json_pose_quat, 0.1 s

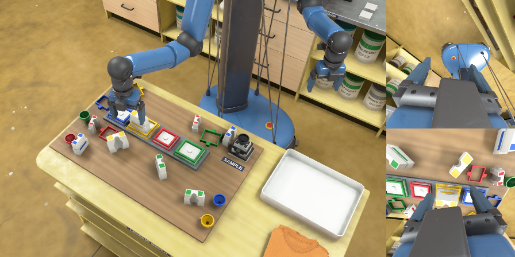R 303 -578 139, 7 -2 -100, -51 -86 -1, 92. L 330 172 107, 0 0 -100, -19 -98 0, 94. Base. Camera 1173 -580 1188, -58 16 -80, 27 96 0
{"right": {"position": [0.303, -0.578, 0.139], "rotation": [0.003, 0.964, -0.264, 0.037], "gripper": 0.092}, "left": {"position": [0.330, 0.172, 0.107], "rotation": [0.001, -0.995, 0.097, -0.001], "gripper": 0.094}, "base": [0.000, 0.000, 0.000]}

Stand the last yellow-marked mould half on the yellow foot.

{"right": {"position": [0.312, -0.600, 0.132], "rotation": [0.001, 0.988, -0.146, 0.048]}}
